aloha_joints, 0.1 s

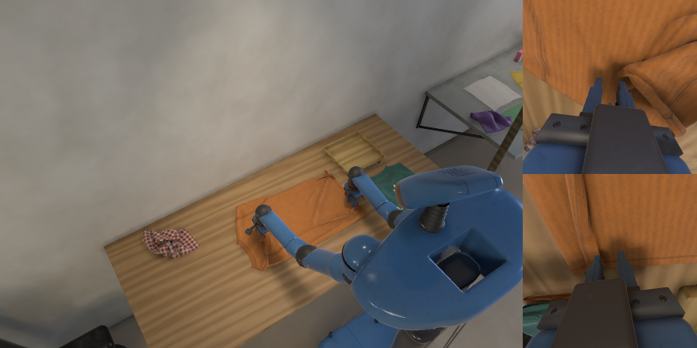R joints 3 27 68 0 -98 -94, 586 -246 842, -5 0 -100, 100 2 -5, 26. L joints 4 37 51 1 -77 -93, 688 258 849, 19 1 -98, -98 -1 -19, 27. Torso joints 716. Base. Camera -373 829 2741, 56 -31 -77, -52 -85 -3
[0.073, 0.653, 0.888, 0.009, -1.348, -1.630, 0.28, 0.058, 0.472, 1.188, -0.004, -1.707, -1.648, 0.28, 0.716, 0.000, 0.000, 0.000]

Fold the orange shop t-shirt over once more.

[0.082, 0.613, 1.004, 0.010, -1.411, -1.639, 0.28, 0.056, 0.445, 1.284, -0.009, -1.738, -1.646, 0.28, 0.716, 0.000, 0.000, 0.000]
